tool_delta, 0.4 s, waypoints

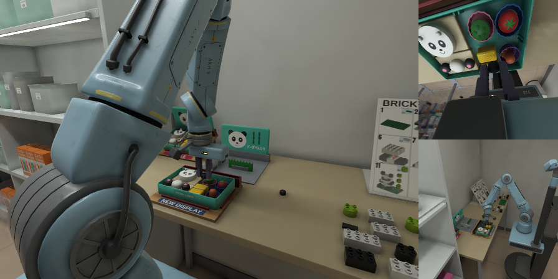R -29 280 585, 0 100 -1, 88 0 -47, 18. Base. Camera 367, -1 30 95, 100 3 0

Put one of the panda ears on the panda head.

R548417501500500500492
